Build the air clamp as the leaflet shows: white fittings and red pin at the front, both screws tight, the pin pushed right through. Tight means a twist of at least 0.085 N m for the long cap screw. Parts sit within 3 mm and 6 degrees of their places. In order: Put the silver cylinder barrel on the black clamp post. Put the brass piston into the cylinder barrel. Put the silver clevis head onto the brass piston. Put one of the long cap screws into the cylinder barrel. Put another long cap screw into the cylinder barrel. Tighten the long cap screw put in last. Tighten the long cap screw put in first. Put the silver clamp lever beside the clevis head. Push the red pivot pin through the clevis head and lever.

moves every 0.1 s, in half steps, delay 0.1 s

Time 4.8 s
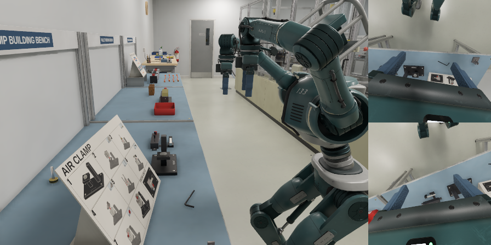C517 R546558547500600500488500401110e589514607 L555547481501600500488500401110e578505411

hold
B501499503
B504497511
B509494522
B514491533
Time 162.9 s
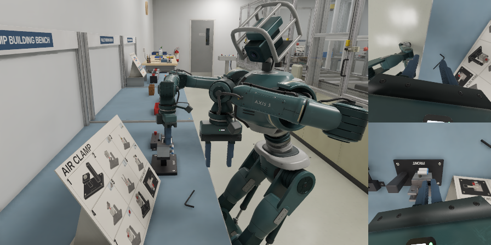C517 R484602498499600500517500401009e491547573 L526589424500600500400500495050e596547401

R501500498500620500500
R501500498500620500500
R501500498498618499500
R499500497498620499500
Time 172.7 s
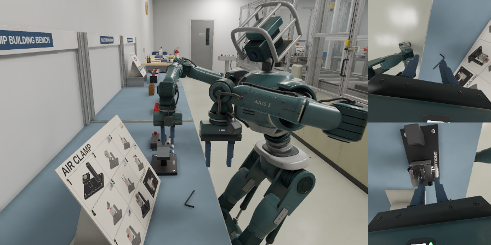C517 R484602498500600500598500518024e495532571 L526589424500600500400500495050e596547401

R501484498
R500468500
R500456500
R501452506500494500500
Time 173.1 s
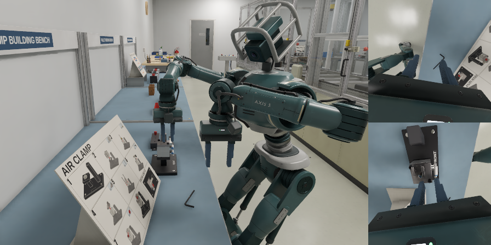C517 R484598498500600500598500518024e496531571 L526589424500600500400500495050e596547401

R501452527500462500500
R499458555500426500500
R497476575500408500500e492494577
R496498584500406500500e492506584
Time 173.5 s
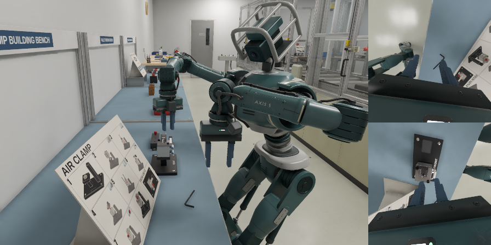C517 R484588506500600500586500551024e496527578 L526589424500600500400500495050e596547401

R497516587502404501500e492518586
R498526585502404501500e495524583
R497532583501406498500
R498538581501404498500
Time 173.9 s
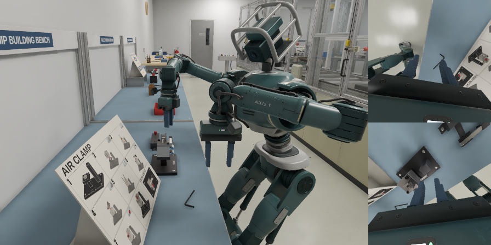C517 R484592524499600500533500594024e495530596 L526589424500600500400500495050e596547401

R497540580502404501500
R497538580502404501500
R497538580500406500500
R497540580500404500500
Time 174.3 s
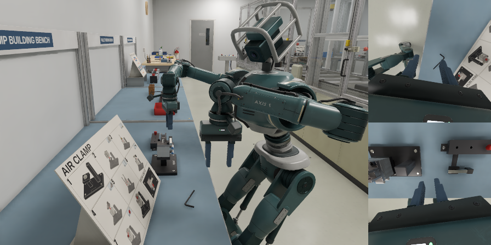C517 R483600541499600500464500593024e496538613 L526589424500600500400500495050e596547401

R497540580502404501500e528526570
R500540579503404499500
R498540578503404499500
R497544575500406500500
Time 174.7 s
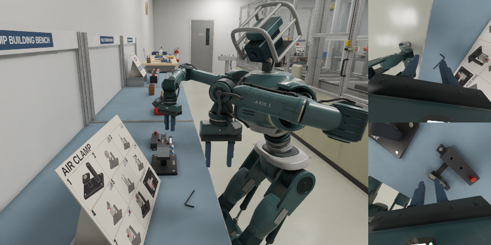C517 R483609558500600500413500549024e502544628 L526589424500600500400500495050e596547401

R497550561500418500500
R500552543500436500500
R500536522502462501500
R500514507500486500500
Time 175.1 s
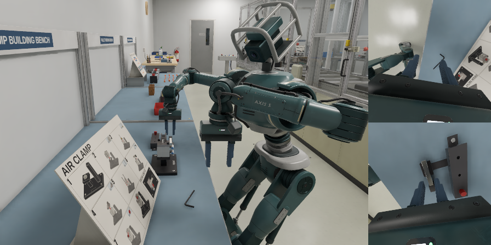C517 R483619570500600499400500497024e509551639 L526589424500600500400500495050e596547401

hold
hold
R500510500502500501512
R502522501e496500495
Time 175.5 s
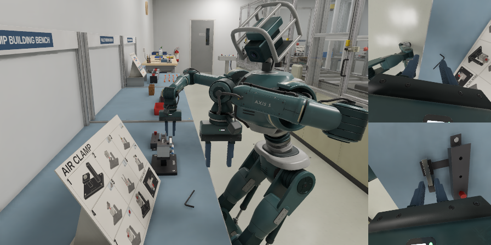C517 R483620570500600499400500494024e509552640 L526589424500600500400500495050e596547401

R502532501
R499532502
R500526500
R498518499
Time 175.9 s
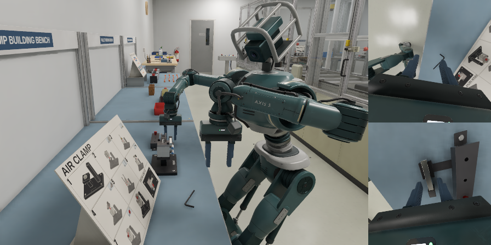C517 R483626570500600500400500494036e508553639 L526589424500600500400500495050e596547401

R500510500
hold
hold
hold
R500498500500500500464
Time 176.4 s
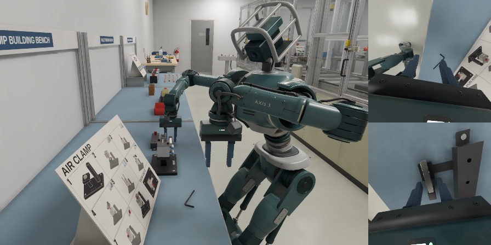C517 R483628570499600500400499494036e508554639 L526589424500600500400500495050e596547401

hold
R500500500
hold
hold
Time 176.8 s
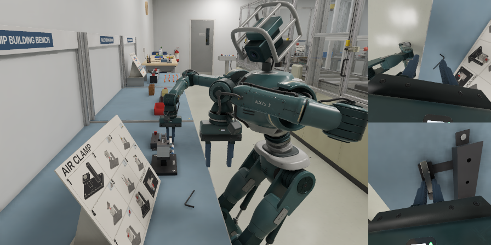C517 R483628570499600500400499494012e508554639 L526589424500600500400500495050e596547401

hold
R498486499
R499458497
R498426484501500503500
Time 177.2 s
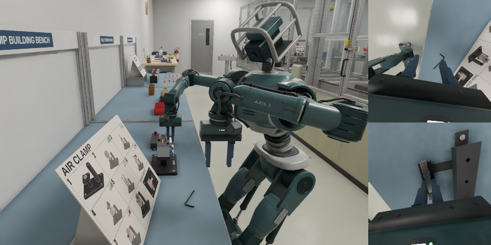C517 R483626570499600500400500494011e508554639 L526589424500600500400500495050e596547401

R495404465499500504500
R490398443500500507500e475452459
R487402426500500507500e467446442
R488408415
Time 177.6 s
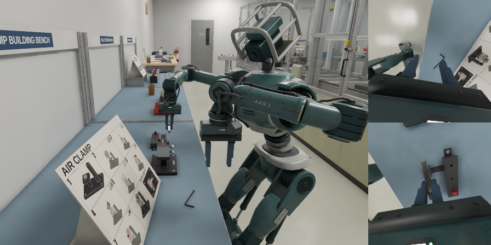C517 R481606561495600500400495494011e506547635 L526589424500600500400500495050e596547401

R488416407499500504500
R490432397498500506500
R491456385499500509500
R492480379
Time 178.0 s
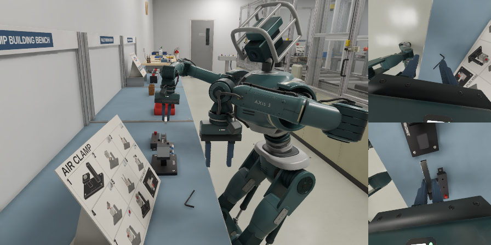C517 R479590541492600500400492494011e498537618 L526589424500600500400500495050e596547401

R494494380498500506500e481482388
R498508400498500506500
R502524426498500506500
R502530458
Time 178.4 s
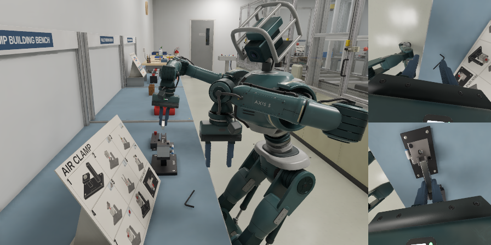C517 R478590518488599500401488494011e493533594 L526589424500600500400500495050e596547401

hold
hold
hold
R500500500
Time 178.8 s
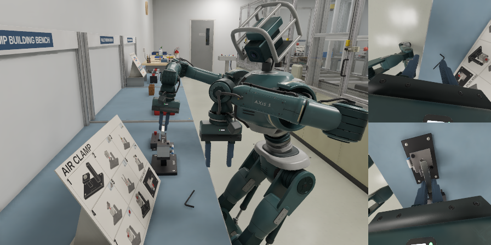C517 R478593514487599499401487494011e493535589 L526589424500600500400500495050e596547401

R501502498
R503504499
R503506499
R502508501
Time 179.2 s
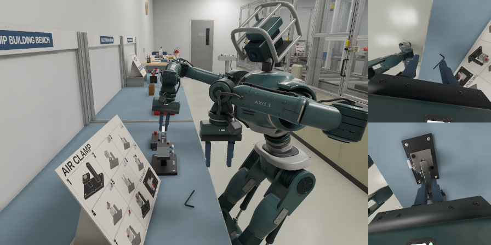C517 R478593514487599499401487494011e493535589 L526589424500600500400500495050e596547401

R502506501
R506504502
R507504500501502498500
R503506499500502493500
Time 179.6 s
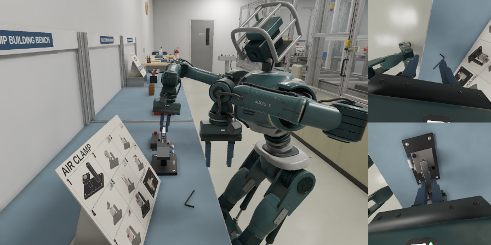C517 R479594514486599499401486495011e492535590 L526589424500600500400500495050e596547401

R500506500501498484500
R498506499502498479500
R498504499502500482500
hold
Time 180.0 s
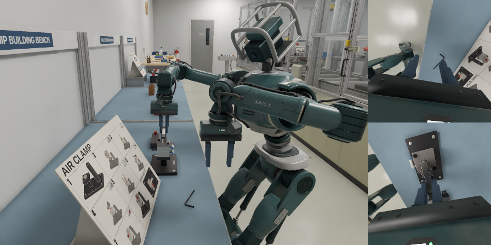C517 R479596514498600500400498495011e492538589 L526589424500600500400500495050e596547401

R497498501499500497500
hold
hold
R500506500
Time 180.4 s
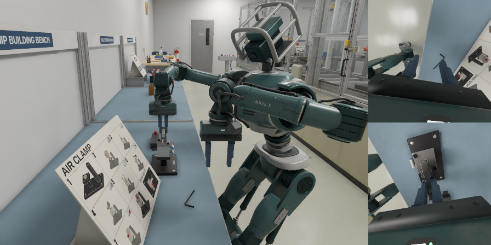C517 R478596514501600500400501495011e492539588 L526589424500600500400500495050e596547401

R500512500
R499514502
R499510502
hold
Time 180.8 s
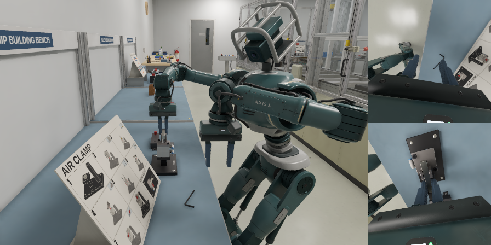C517 R478598514501600500400501495011e491540588 L526589424500600500400500495050e596547401

hold
R498502499500500500525
hold
hold
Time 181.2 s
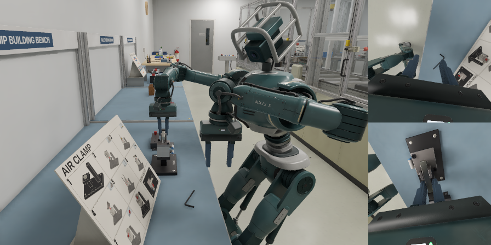C517 R478598514500600500400500495020e491540588 L526589424500600500400500495050e596547401

hold
hold
hold
R500496500
R500480500
